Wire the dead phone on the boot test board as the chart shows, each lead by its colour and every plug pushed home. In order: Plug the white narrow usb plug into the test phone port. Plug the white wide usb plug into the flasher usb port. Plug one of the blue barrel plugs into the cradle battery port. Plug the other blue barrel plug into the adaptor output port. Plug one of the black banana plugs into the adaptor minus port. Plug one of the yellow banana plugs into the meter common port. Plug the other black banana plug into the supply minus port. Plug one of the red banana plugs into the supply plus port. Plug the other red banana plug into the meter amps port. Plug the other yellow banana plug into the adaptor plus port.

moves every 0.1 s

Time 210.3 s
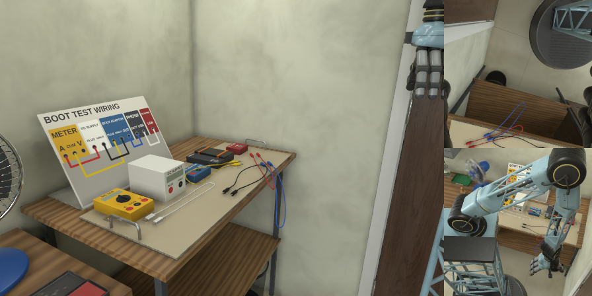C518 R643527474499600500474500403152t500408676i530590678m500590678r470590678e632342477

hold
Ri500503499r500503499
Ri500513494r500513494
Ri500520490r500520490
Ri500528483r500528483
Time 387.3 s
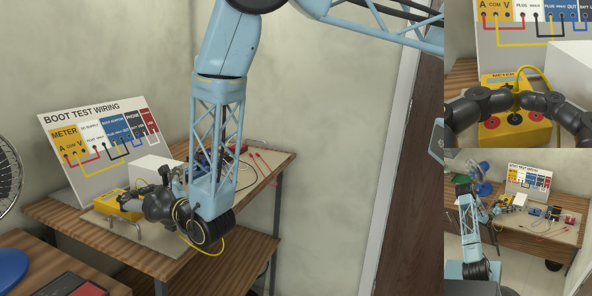C518 R444593437428510568569503572003t500484659i530626656m500511660r470625657e512473374

R501503501
R500503500
R500503500
R500502500
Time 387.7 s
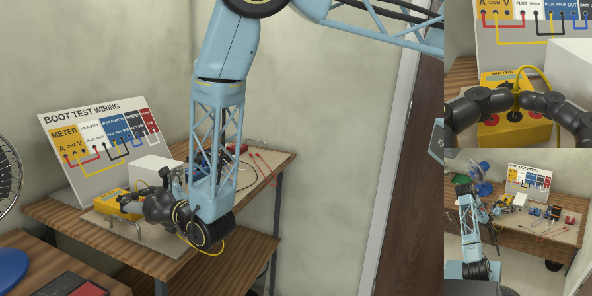C518 R444595437428510568569503572003t500484659i530626656m500510660r470625657e512474374

R500502500
R500503500
hold
R501502500
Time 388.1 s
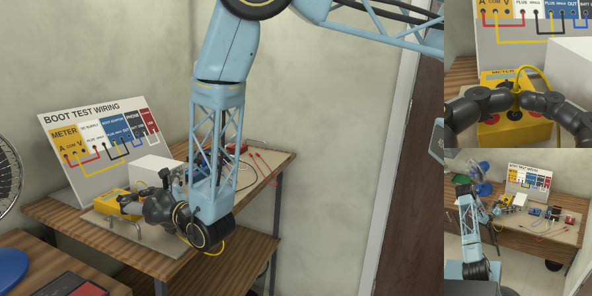C518 R444595437428509568569503572003t500484659i530626656m500510660r470625657e512475374

hold
hold
hold
hold
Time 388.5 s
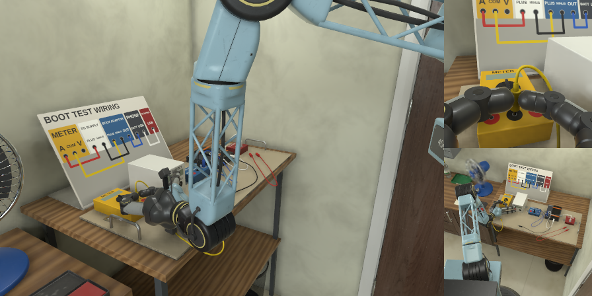C518 R444595437428509568569503572003t500484659i530626656m500510660r470625657e512475374

hold
hold
hold
hold
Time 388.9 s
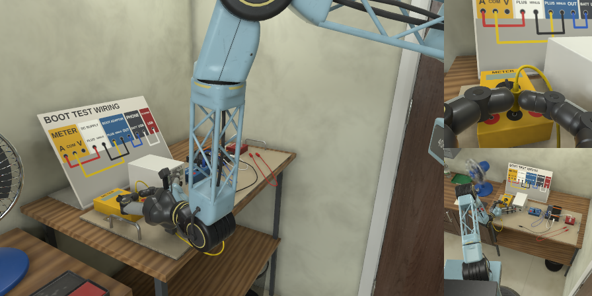C518 R444595437428509568569503572003t500484659i530626656m500510660r470625657e512475374

hold
hold
hold
hold
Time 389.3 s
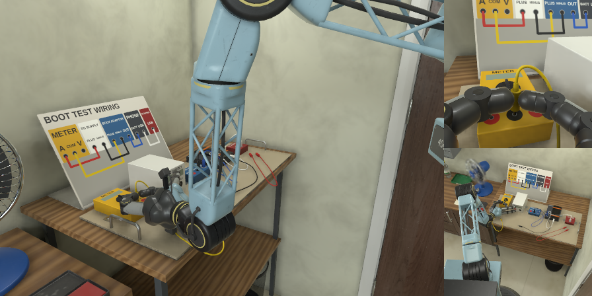C518 R444595437428509568569503572003t500484659i530626656m500510660r470625657e512475374

hold
hold
hold
hold
